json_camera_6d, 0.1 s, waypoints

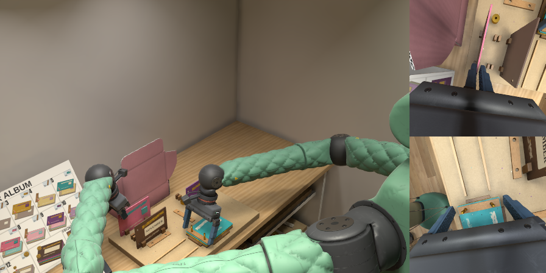R -23 330 1539, -22 94 27, -72 -34 60, 109. L -282 267 1539, 21 67 71, 74 37 -57, 8. Camera 1942, -2 -86 -51
{"right": {"position": [-0.023, 0.330, 1.539], "rotation": [-0.653, 0.060, -0.755, -0.724, -0.342, 0.599], "gripper": 0.109}, "left": {"position": [-0.282, 0.267, 1.539], "rotation": [0.643, -0.645, 0.412, 0.736, 0.373, -0.565], "gripper": 0.008}}

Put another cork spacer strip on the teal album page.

{"right": {"position": [-0.024, 0.330, 1.539], "rotation": [-0.642, 0.056, -0.765, -0.733, -0.338, 0.590], "gripper": 0.110}, "left": {"position": [-0.281, 0.268, 1.540], "rotation": [0.641, -0.650, 0.410, 0.736, 0.368, -0.568], "gripper": 0.000}}
